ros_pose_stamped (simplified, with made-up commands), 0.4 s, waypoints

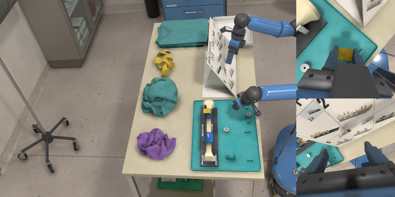R 526 27 218, 18 14 -97, -12 -98 -16, 94. L 448 238 74, 38 -38 -85, -71 -71 0, 38. Base. Camera 216 1498 1504, 36 -60 -71, -92 -36 -17
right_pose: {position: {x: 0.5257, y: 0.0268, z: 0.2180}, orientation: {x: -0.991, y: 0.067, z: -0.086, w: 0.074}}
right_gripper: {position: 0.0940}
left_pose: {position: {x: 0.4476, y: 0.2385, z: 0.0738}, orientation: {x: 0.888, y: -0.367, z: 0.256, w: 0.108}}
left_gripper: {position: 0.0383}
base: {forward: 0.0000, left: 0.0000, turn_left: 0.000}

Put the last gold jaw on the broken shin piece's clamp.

right_pose: {position: {x: 0.5257, y: 0.0267, z: 0.2180}, orientation: {x: -0.991, y: 0.067, z: -0.087, w: 0.074}}
left_pose: {position: {x: 0.4686, y: 0.2835, z: 0.0912}, orientation: {x: 0.947, y: -0.160, z: 0.275, w: 0.044}}
left_gripper: {position: 0.0284}
base: {forward: -0.0001, left: -0.0002, turn_left: 0.000}
